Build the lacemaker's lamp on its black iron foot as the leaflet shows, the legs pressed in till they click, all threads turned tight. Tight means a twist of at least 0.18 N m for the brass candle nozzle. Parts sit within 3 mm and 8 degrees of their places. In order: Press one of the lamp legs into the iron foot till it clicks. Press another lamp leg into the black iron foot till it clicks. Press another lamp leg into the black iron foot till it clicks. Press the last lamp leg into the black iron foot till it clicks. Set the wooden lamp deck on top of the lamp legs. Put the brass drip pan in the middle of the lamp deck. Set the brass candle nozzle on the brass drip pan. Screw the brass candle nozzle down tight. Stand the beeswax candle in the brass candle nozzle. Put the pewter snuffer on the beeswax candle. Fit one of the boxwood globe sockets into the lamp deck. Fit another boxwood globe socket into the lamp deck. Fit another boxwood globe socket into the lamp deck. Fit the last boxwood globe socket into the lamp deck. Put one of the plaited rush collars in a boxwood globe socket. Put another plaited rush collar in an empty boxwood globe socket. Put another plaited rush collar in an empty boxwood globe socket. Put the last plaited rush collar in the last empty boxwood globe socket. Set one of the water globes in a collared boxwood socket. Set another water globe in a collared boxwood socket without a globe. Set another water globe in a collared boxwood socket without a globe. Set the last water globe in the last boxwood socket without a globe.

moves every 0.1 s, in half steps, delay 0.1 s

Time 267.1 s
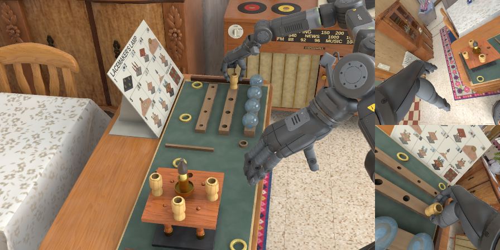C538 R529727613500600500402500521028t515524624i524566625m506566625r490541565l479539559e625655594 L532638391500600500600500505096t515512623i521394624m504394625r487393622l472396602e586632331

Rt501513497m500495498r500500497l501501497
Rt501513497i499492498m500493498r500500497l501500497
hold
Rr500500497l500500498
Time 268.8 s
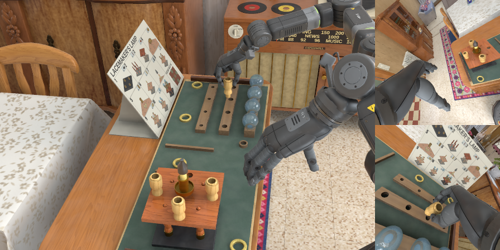C538 R520714581500600500402500522026t515525624i524566626m506566625r490542556l478541551e618654594 L532638391500600500600500505096t515512623i521394624m504394625r487393622l472396602e586632331

R465474380
R466474381
R465474380500498500500e412488486 Le500500500
R465474380
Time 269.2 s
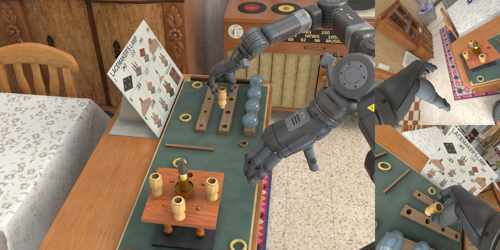C538 R513709558500600500402500522026t515525624i524566626m506566625r490542556l478541551e603653592 L532638391500600500600500505096t515512623i521394624m504394625r487393622l472396602e586631331

R466472381
R468476383
R468476383
R466474381e397480447
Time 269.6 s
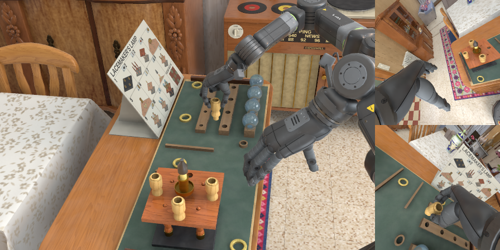C538 R506705535500600500402500521026t515525624i524566626m506566625r490542556l478541551e583650586 L532639391500600500600500505096t515512623i521394624m504394625r487393622l472396602e586631331

R466474381e397474436
R466474381
R468474383
R469472381499500501500
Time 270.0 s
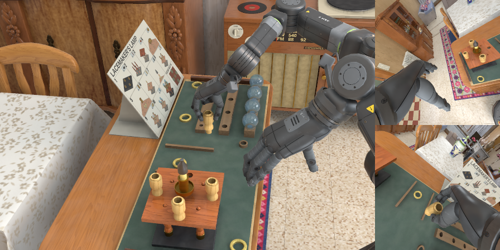C538 R499700512500600500402500521026t515525624i524566626m506566625r490542556l478541551e564646572 L532639391500600500600500505096t515512623i521394624m504394625r487393622l472396602e585632331

R469474384
R468474383e425482402
R468474383e432476395
R469472384
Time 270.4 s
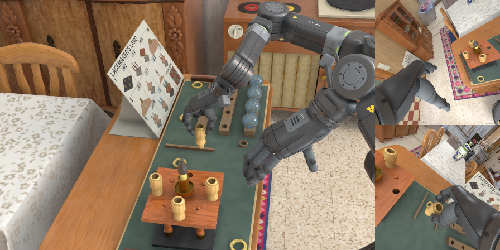C538 R493695489500600499402500521026t515525624i524566626m506566625r490542556l478541551e549642554 L532639391500600500600500505096t515512623i521394624m504394625r487393622l472396602e586631331

R471476388
R473482397
R482500428
R490514459
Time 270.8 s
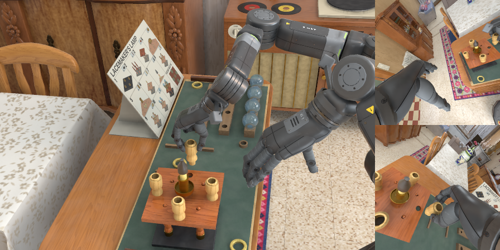C538 R487692467500600500402500521026t515525624i524566626m506566625r490542556l478541551e541641535 L532639390500600500600500505096t515512623i521394624m504394625r487393622l472396602e586631331

R497516489
hold
hold
hold
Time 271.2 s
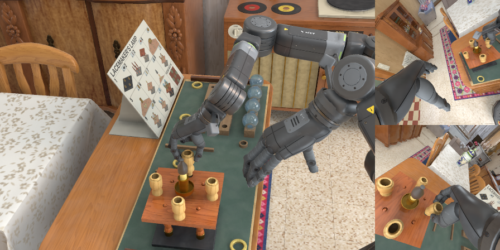C538 R486694464499600499402500521026t515525624i524566626m506566625r490542556l478541551e540643533 L532639391500600500600500505096t515512623i521394624m504394625r487393622l472396602e586631331

hold
hold
R503498503
R506498506
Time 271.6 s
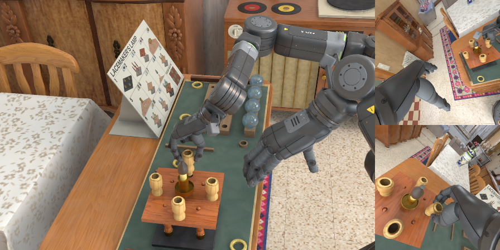C538 R486694464499600499402499521026t515525624i524566626m506566625r490542556l478541551e540643533 L532639390500600500600500505096t515512623i521394624m504394625r487393622l472396602e586631331

R506498508
hold
hold
hold
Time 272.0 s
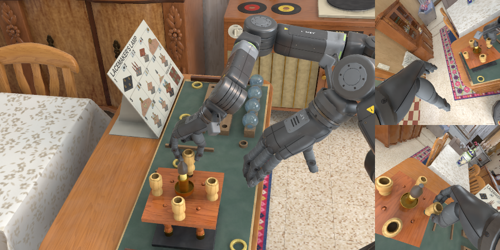C538 R486694464499600499402499521026t515525624i524566626m506566625r490542556l478541551e540643534 L532639390500600500600500505096t515512623i521394624m504394625r487393622l472396602e586631331

R501502501
R501504501500500503500
hold
R501500501
R500504503
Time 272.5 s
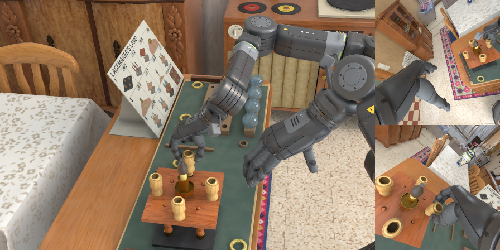C538 R486695464498600499402498521026t515525624i524566626m506566625r490542556l478541551e540643534 L532639390500600500600500505096t515512623i521394624m504394625r487393622l472396602e586631331

R501510501e500496497
R503514503e500500500
R501516501
R500518503
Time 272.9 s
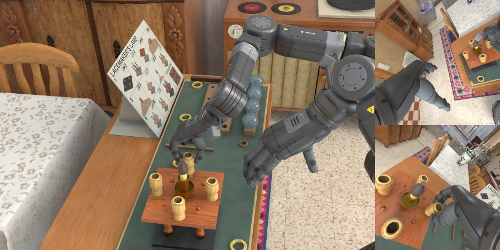C538 R486697464498600499402498521026t515525624i524566626m506566625r490542556l478541551e540643534 L532639390500600500600500505096t515512623i521394624m504394625r487393622l472396602e586631331

R500522503
hold
R503504503
hold
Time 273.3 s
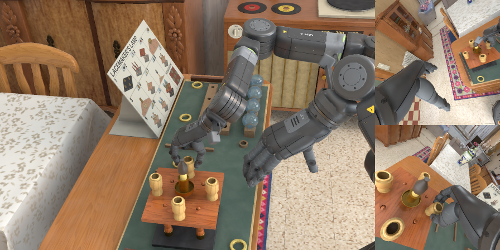C538 R486701464498600499402498521026t515525624i524566625m506566625r490542556l478541551e540645534 L532639390500600500600500505096t515512623i521394624m504394625r487393622l472396602e586631331

hold
Rt501509498i499494499m500496499r500501500
Rt500503500i500498500m500499500
Rt500499500i500501500m500501500r500499500
Rt500499500i500501500m500501500r500499500
Rt500498500i500502500m500502500
Rt500498500i500502500m500502500
Rt500495500i500507500m500507500r500500501l500499501
Rt500491500i500511500m500511500r500498503l501497503
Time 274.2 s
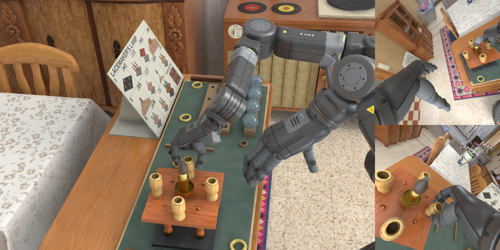C538 R486701464498600499402498521032t515522624i524569626m506569625r490542556l478541551e540645534 L532639390500600500600500505096t515512623i521394624m504394625r487393622l472396602e586631331

Rt500493500r500499506l500498505
Rr500499504
Rr500500503l500500502
Rr499501504l500501503
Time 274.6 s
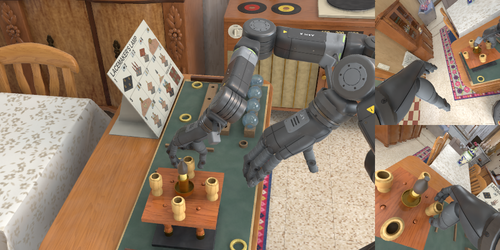C538 R486701464498600499402498521050t514515624i524579626m507579625r491540561l478539555e540645534 L532639390500600500600500505096t515512623i521394624m504394625r487393622l472396602e586631331

Rr500500504
Rl500501503
R501496501r500500502
R501480501l501499501
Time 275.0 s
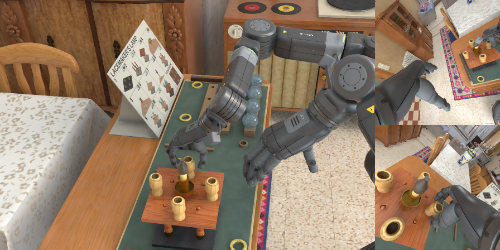C538 R486701464498600499402498521050t515514624i524579626m507579625r490540565l478540558e540645534 L532639390500600500600500505096t515512623i521394624m504394625r487393622l472396602e586631331

R501458501l501499501
R503432503
R504418501
R513406490e506450489
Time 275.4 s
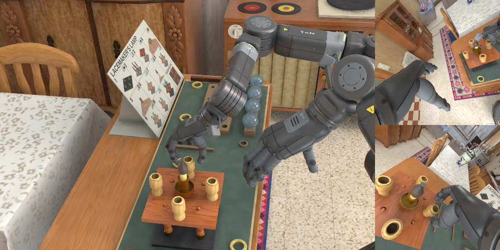C538 R486692464498600499402498521050t515514624i524579626m507579625r490540566l479539560e541640534 L532639390500600500600500505096t515512623i521394624m504394625r487393622l472396602e586631331

R526408475500498500500e506448480
R547434451501488499500e503460475
R565470432501476499500e497480469
R578498417501470499500e494490463
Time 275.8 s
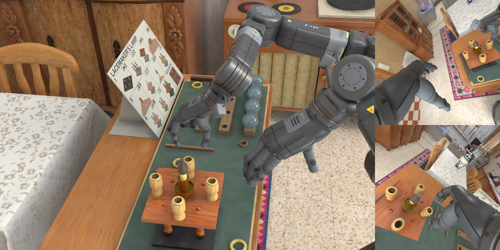C538 R492678458498600500401498516050t515514624i524579626m507579625r490540566l479539560e541633529 L532639390500600500600500505096t515512623i521394624m504394625r487393622l472396602e586631331

R579512418500474500500
R581520417499476499500
R579522418499474499500
R577534421500472497500
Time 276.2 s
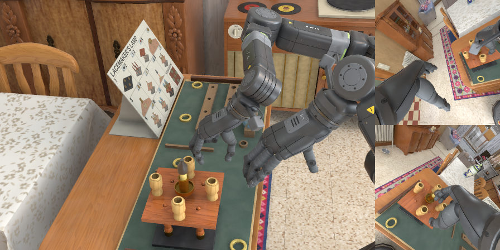C538 R507680441499600500400499498050t515514624i524579626m507579625r490540566l479539560e539633520 L532639390500600500600500505096t515512623i521394624m504394625r487393622l472396602e586631331

R569548428501472499500
R555572442500482500500e492532452
R541592459500490500500e492542460
R524608479e492556472
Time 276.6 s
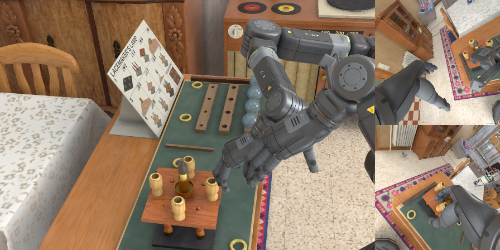C538 R519691427499600500401499483050t515514624i524579626m507579625r490540566l479539560e538639510 L532639390500600500600500505096t515512623i521394624m504394625r487393622l472396602e585631331

R511612494e492562480
R504616501e494566492
R501614504e497564492
R503612503e500566489
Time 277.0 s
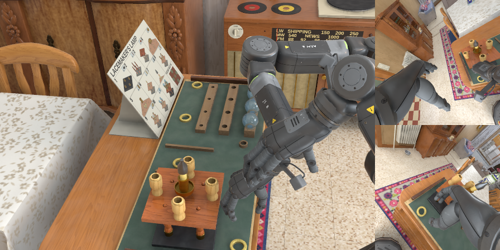C538 R521714425500600500402500482050t515514624i524579626m507579625r490540566l479539560e537652508 L532639390500600500600500505096t515512623i521394624m504394625r487393622l472396602e585632331

R501598501e503560486
R501578501e504550487
R501554501e503532492
R501526501
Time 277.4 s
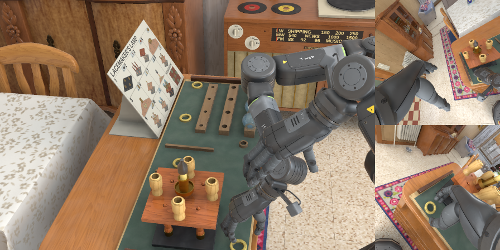C538 R521732425500600501402500482050t515514624i524579626m507579625r490540566l479539560e537661506 L532639390500600500600500505096t515512623i521394624m504394625r487393622l472396602e586631331

hold
hold
hold
R503498503
R494504503
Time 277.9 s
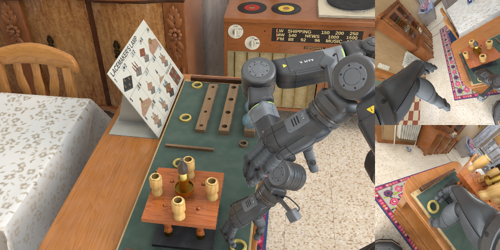C538 R521734425500600500402500482050t515514624i524579626m507579625r490540566l479539560e537662506 L532639390500600500600500505096t515512623i521394624m504394625r487393622l472396602e585631331

R483514503
R477524500499502499500
R484528501
R493524501
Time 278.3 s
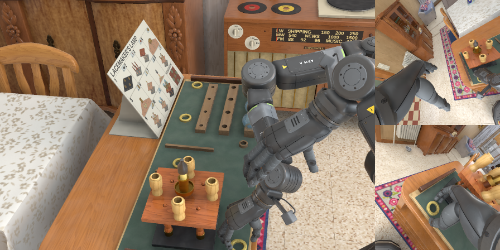C538 R518738425500600500402500483050t515514624i524579626m507579625r490540566l479539560e538665505 L532639390500600500600500505096t515512623i521394624m504394625r487393622l472396602e585631331

hold
hold
Ri499501500
hold
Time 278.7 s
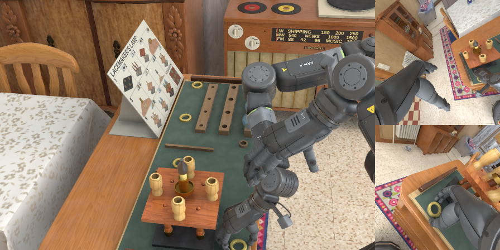C538 R517740425500600499401500483050t515514624i524579626m506579625r490540566l479539560e538666505 L532639390500600500600500505096t515512623i521394624m504394625r487393622l472396602e585631331

Ri499501499
R501500504
R501498504
hold
R501496504500500500500
Rm499501500
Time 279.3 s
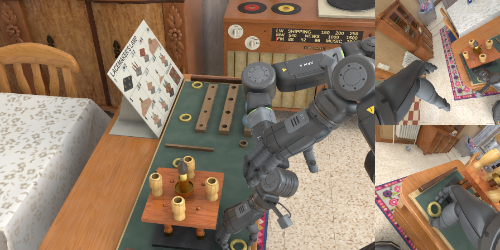C538 R517740425500600500402500483050t515514624i523580625m507579625r490540566l479539560e538666506 L532639390500600500600500505096t515512623i521394624m504394625r487393622l472396602e585631331

R501498501
Ri501500501
R503498500t500505500i501495501m500495500
hold
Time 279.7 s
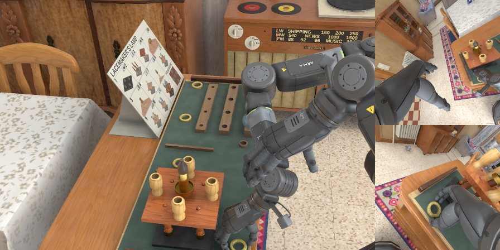C538 R517740425500600500402500483051t515514624i524580625m506580625r490540566l479539560e538666505 L532639390500600500600500505096t515512623i521394624m504394625r487393622l472396602e585631331

Rt500505500i500495500
Rt500504500i500494500m501495500
Rt500504500i500494500m500495500
Rt501500500i500498500m501500500
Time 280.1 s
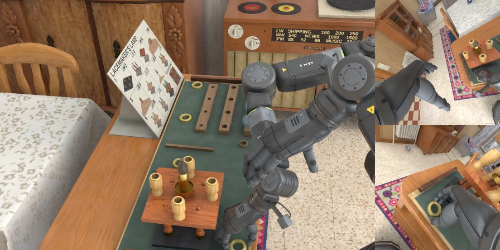C538 R517740425500600500402500483040t515519625i524574626m506574625r490540566l479539560e538665505 L532639390500600500600500505096t515512623i521394624m504394625r487393622l472396602e585631331

Rt501505499i499498499m500499499r500500499l500500499
Rt501509499i499497499m500498499r500500497l500500497
Rl501500497
Ri500495499m500496499r500500497
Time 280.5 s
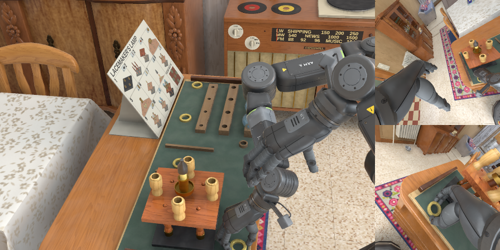C538 R517740425500600500402500483039t515520624i524574626m506574625r490540564l479539557e538666505 L532639390500600500600500505096t515512623i521394624m504394625r487393622l472396602e585631331

Rr500500497l501501498
Rl500500498
Rr500500497l500500498
R501496501t500508498r500500497l500500498
R501488501
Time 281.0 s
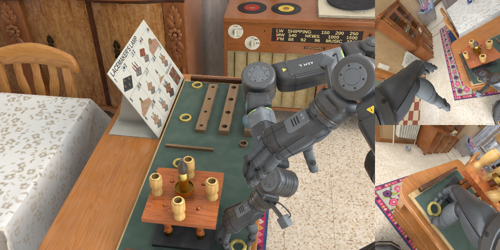C538 R517740425500600500402500483039t515519625i524573625m506573625r490540560l479539555e538665505 L532639390500600500600500505096t515512623i521394624m504394625r487393622l472396602e585631331

R504482501
R504484501r500501498l500501498
hold
R501496501
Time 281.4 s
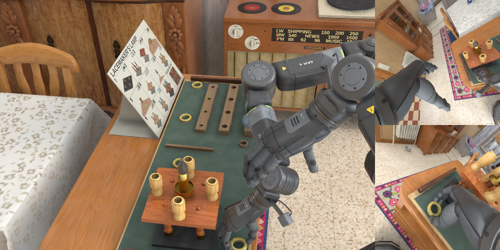C538 R517737425500600500402500483039t515519624i524573625m506573625r490541558l479540552e538664506 L532639390500600500600500505096t515512623i521394624m504394625r487393622l472396602e585631331

Rr499501499l500501499
hold
R508492503
R521480504
R525456503e497472500
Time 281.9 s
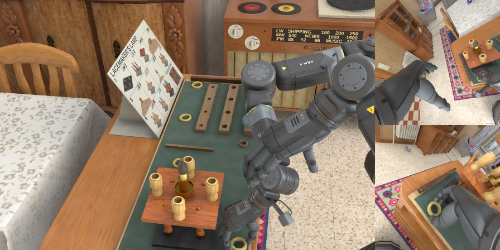C538 R518737425500600500402500483039t515519624i524573625m506573625r490542557l478542551e537664506 L532639390500600500600500505096t515512623i521394624m504394625r487393622l472396602e585631331

R518428501e496454501
R507406501e496440507
R503392503e497438511
R499388504e500434508
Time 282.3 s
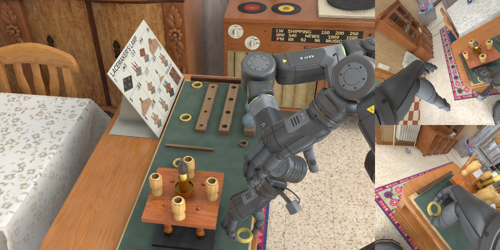C538 R521723425500600500402500483039t515519624i524573625m506573625r490542557l478542551e537653507 L532639390500600500600500505096t515512623i521394624m504394625r487393622l472396602e586631331

R494384503
R477390503
R453402504
R428422507
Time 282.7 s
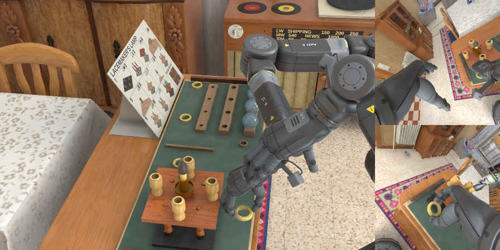C538 R518701426500600500402500483039t515519624i524573625m506573625r490542557l478542551e537642510 L532639390500600500600500505096t515512623i521394624m504394625r487393622l472396602e586631331

R408444507
R397462510500498500500t502508499r500501500e501492496
R391474510e501496490
R394480510e500502480
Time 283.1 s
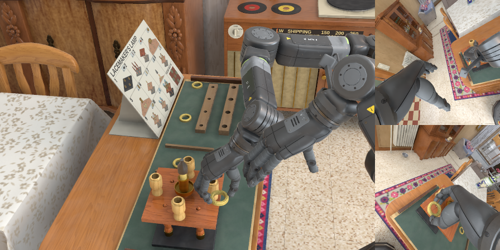C538 R499691427501600500402501482039t515519624i524573625m506573625r490542557l478542551e538640510 L532639390500600500600500505096t515512623i521394624m504394625r487393622l472396602e585632331

R400486507e501504476
R419498507e500512475
R453514504
R482520504
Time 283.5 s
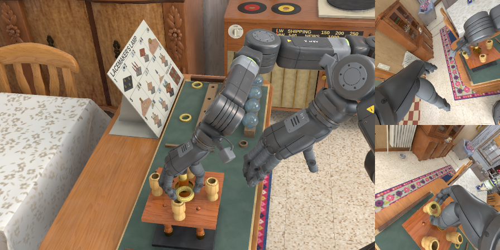C538 R481690428501600500402501482039t516519624i524573625m506573625r490542557l478542551e538642505 L532639390500600500600500505096t515512623i521394624m504394625r487393622l472396602e585632331

R497512503
Rt500509499
hold
hold
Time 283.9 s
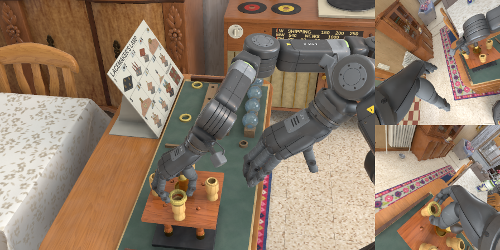C538 R480692428500600500402500482039t516519624i524573625m506573625r490542557l478542551e537643505 L532639390500600500600500505096t515512623i521394624m504394625r487393622l472396602e585631331

R501502501
R501504501
R501506501
R501506501
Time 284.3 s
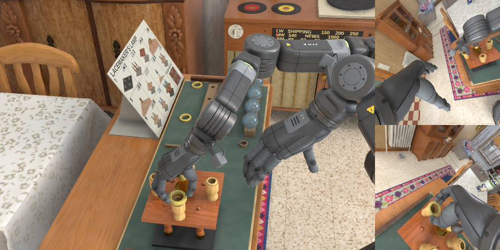C538 R480693428500600500402500482039t515519624i524573625m506573625r490542557l478542551e537644505 L532639390500600500600500505096t515512623i521394624m504394625r487393622l472396602e585631331

R503508503
R503506503
hold
hold
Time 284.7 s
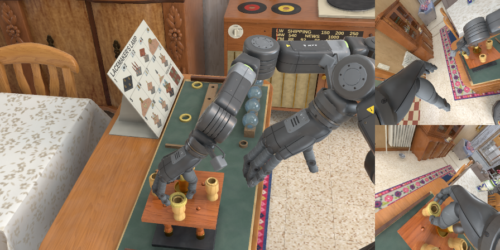C538 R480695428500600500402500482039t515519624i524573625m506573625r490542557l478542551e537644505 L532639390500600500600500505096t515512623i521394624m504394625r487393622l472396602e585631331

hold
Rt500504500i499498500m500498500
Rt499500500i500499500m500499500
Rt500499500i500501500m500501500
Rt500499500i500502500m500502500
Rt500498500i500503500m500503500
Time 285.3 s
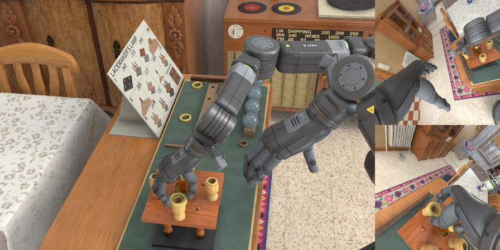C538 R480695428500600500402500482041t515518624i524574625m506574625r490542557l478542551e537644505 L532639390500600500600500505096t515512623i521394624m504394625r487393622l472396602e585631331

Rt500497500i500503500m500503500
Ri500504500m500504500r500499501l500499501
Rt500498500r500498503l500499504
Rr500498507l500499503
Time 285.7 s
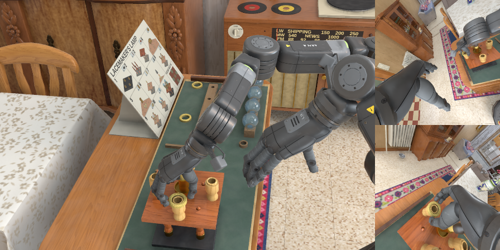C538 R480694428500600500402500482048t515515624i524578625m507578625r490542557l478541552e537644505 L532639390500600500600500505096t515512623i521394624m504394625r487393622l472396602e585631331

Rl501499505
Rl501499504
Rr500500502l501499504
R503488503r500500502
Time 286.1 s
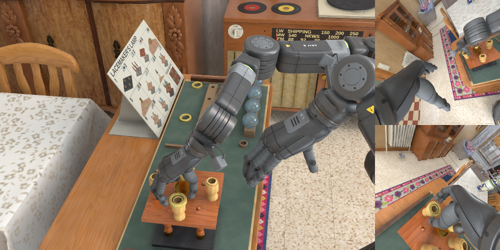C538 R480694428500600500402500482050t515515625i524579625m507579625r490540564l479539557e537644505 L532639390500600500600500505096t515512623i521394624m504394625r487393622l472396602e585631331

R503468503i499500500
R501438501l500500501
R501410501
R503398517e508450506
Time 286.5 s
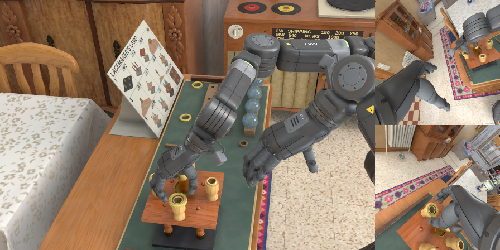C538 R479687428500600500402500482050t515514625i523579625m507579625r490540566l479539559e538640505 L532639390500600500600500505096t515512623i521394624m504394625r487393622l472396602e585631331

R503410548500502500500e507452533
R498442583500504500500e504470566
R496488606500504500500e504494592
R495522617500506500500
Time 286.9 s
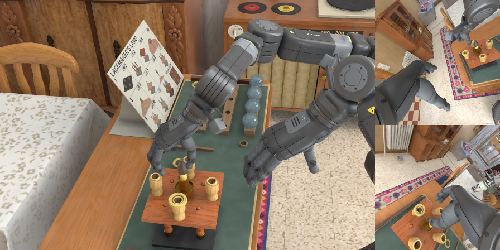C538 R479673438500600500401500483050t515514625i523579625m507579625r490540566l479539559e539634516 L532639390500600500600500505096t515512623i521394624m504394625r487393622l472396602e585631331

R497540619
R498544615500506500500
R500544613500506500500e520524593
R498542612500506500500e524522586
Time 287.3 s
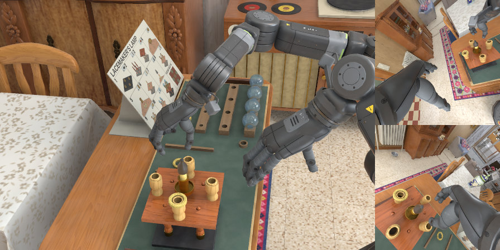C538 R478680460499600500401499487050t515514625i523579625m507579625r490540566l479539559e542639536 L532639391500600500600500505096t515512623i521394624m504394625r487393622l472396602e586632331

R497542613500504500500e531524588
R497546616501506499500e534526582
R497544616
R498546615499506499500
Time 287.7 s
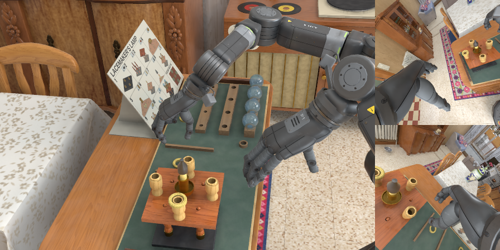C538 R477689482500600500400500491050t515514625i523579625m507579625r490540566l479539559e548643552 L532639390500600500600500505096t515512623i521394624m504394625r487393622l472396602e586632331

R498552612500506500500
R498564600500506500500
R498582581
R500600559500502500500e521538527
